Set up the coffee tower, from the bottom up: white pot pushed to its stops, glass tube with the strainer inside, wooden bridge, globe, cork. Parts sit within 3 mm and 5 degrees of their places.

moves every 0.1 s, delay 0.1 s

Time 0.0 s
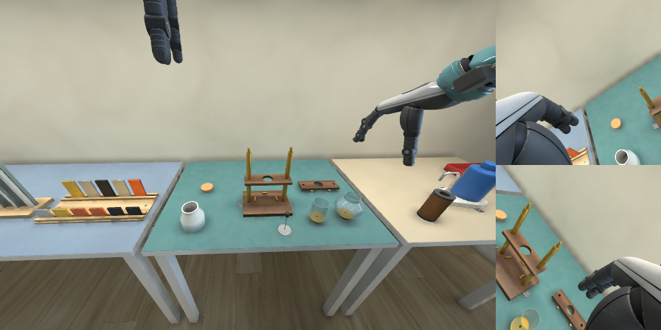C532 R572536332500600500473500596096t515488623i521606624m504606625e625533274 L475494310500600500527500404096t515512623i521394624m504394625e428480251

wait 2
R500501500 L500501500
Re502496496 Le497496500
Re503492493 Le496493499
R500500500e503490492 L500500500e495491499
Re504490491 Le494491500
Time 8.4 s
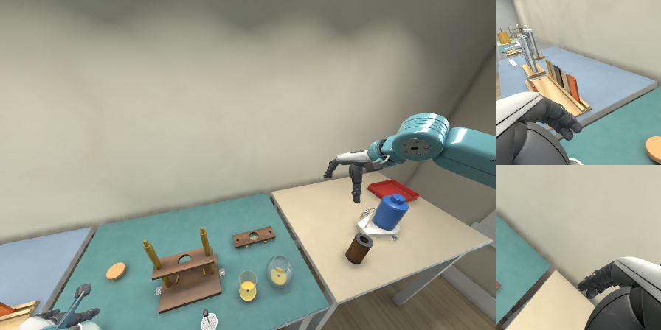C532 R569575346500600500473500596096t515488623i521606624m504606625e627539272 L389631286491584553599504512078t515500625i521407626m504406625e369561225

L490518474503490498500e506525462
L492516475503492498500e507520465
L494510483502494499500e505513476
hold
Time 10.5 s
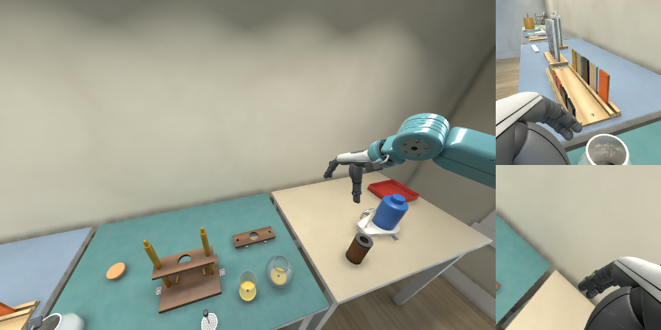C532 R569575346500600500473500596096t515488623i521606624m504606625e627539272 L372638277484579559597500526078t515500625i521407626m504406625e370568203

L486499504
L487499504
L492500503
L497500501
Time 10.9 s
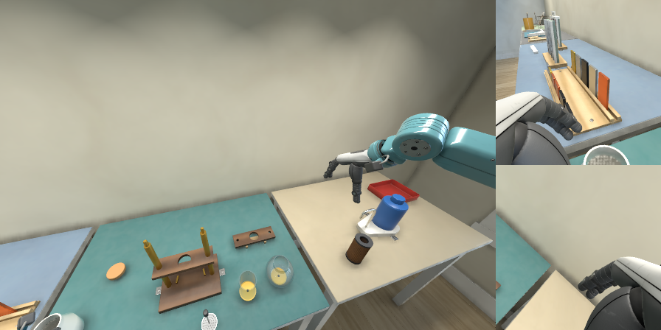C532 R569575346500600500473500596096t515488623i521606624m504606625e627539272 L367638278484579559596500526078t515500625i521407626m504406625e370566202

L500500500
hold
hold
L499505504
L498510507t500498500i500501500m500503500
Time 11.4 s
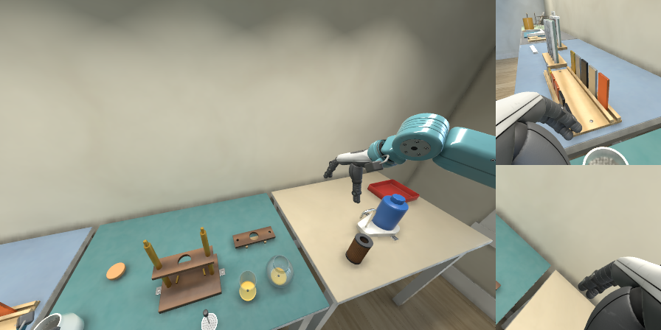C532 R569575346500600500473500596096t515488623i521606624m504606625e627539272 L366638278484579559596500526078t515500625i521407626m504406625e370566202

L497514510t500496500i500504500m500505500
L497515511501500500500
L498513510t500499500i500499500m499500500
L498511508t500496500i500501500m500502500
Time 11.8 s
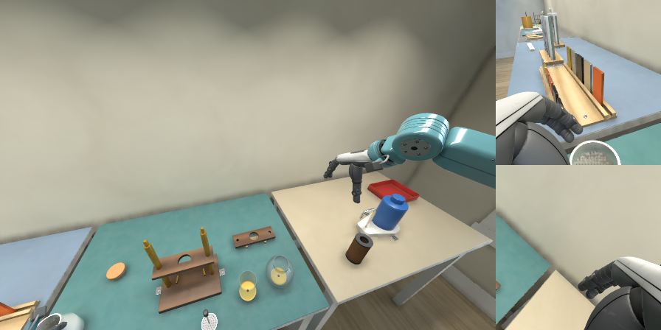C532 R569575346500600500473500596096t515488623i521606624m504606625e627539272 L365643282484579560596500526072t515497625i521410626m504410625e371570205

L498507505t500499500
Lt500494500i500508500m500508500
Lt500489500i500511500m500511500
Li500511500m500505500
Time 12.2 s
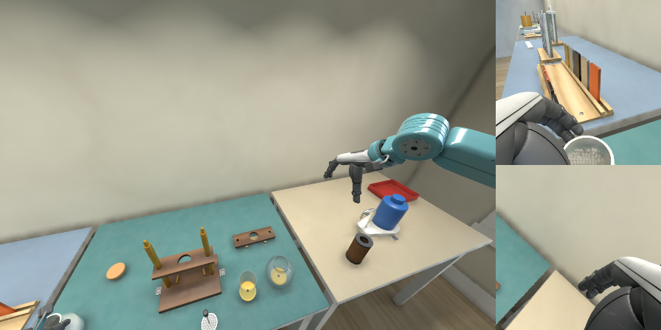C532 R569575346500600500473500596096t515488623i521606624m504606625e627539272 L365646284484578560596500526063t516493625i521414626m504415625e372573206

L500500500t500502500i500504500m500505500
Lt500499500m500502500
Lt500491499i500505499m500504499
Lt501483498i500510499m500505499
Lt501482497i500511498m500506498
L500499500t501481497i500513498m500508498
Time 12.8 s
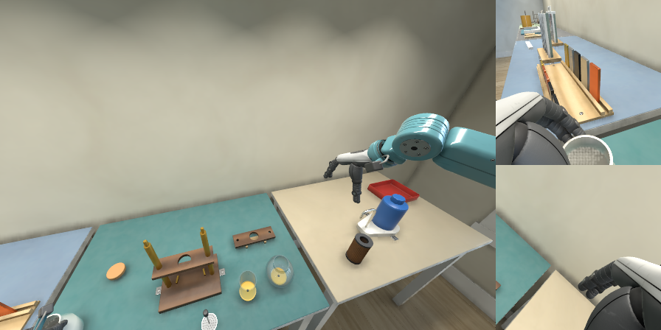C532 R569575346500600500473500596096t515488623i521606624m504606625e627539272 L365646284484578560597500526052t516488624i521421625m504421625e372573206

L501492500m500509498e500499496
L505485500
L517484502
L531487504
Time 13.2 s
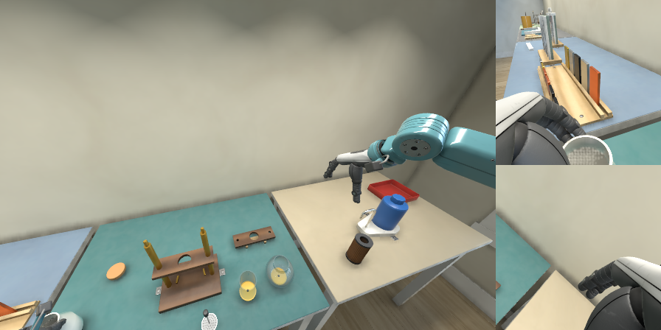C532 R569575346500600500473500596096t515488623i521606624m504606625e627539272 L366643284484578560596500526051t515487624i521422625m504421625e372573205

L544491507e513526506
L551494508e523540505
L554497509e533548505
L554498510e541550506
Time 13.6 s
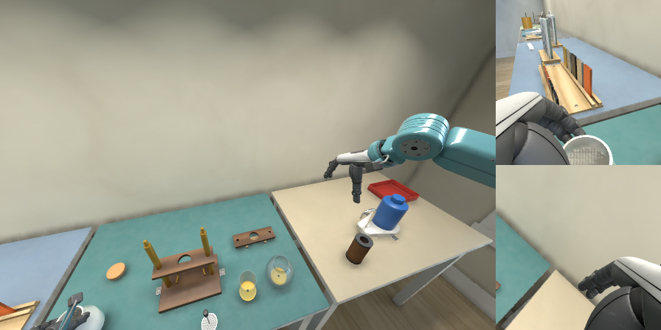C532 R569575346500600500473500596096t515488623i521606624m504606625e627539272 L385639287484579560596500526051t515488624i522422625m504421625e377582207

L553498511e547548507
L553499512e553545508
L553499513e557540509
L553499514e561534509
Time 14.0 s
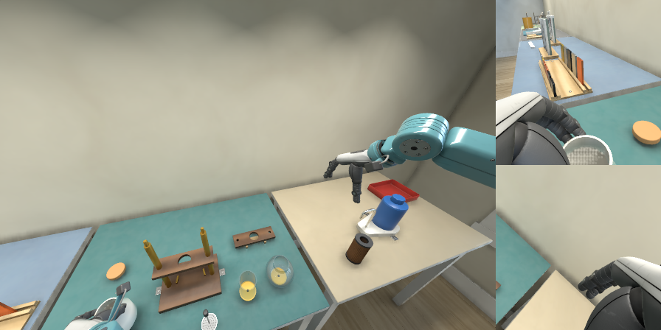C532 R569575346500600500473500596096t515488623i521606624m504606625e627539272 L407639292484579560596500526051t515488624i521422625m504421625e396602210

L553499515e564528510
L552500516e564521511
L552500517e556513517
L551500519e545506523
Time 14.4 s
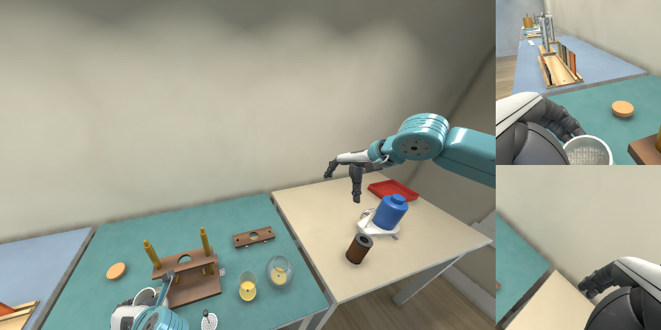C532 R569575346500600500473500596096t515488623i521606624m504606625e627539272 L428639298483579559596500527051t515488624i521422625m504421625e422614214

L548500522e538501527
L543502522e534498527
L531504520500500499500e525496522
L518506517e515496516
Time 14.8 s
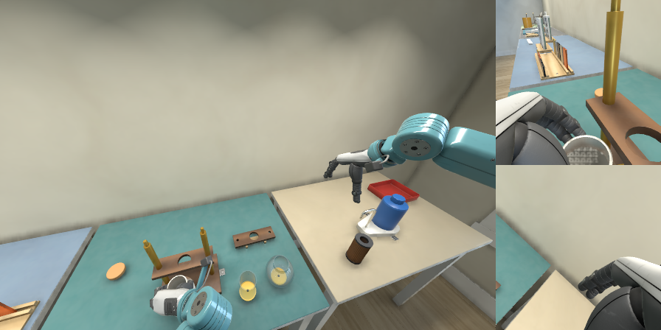C532 R569575346500600500473500596096t515488623i521606624m504606625e627539272 L447639307483579560596500527051t515488624i521422625m504421625e440615225

L506506513e504497512
L500505508e497498509
L499502504
L499501501
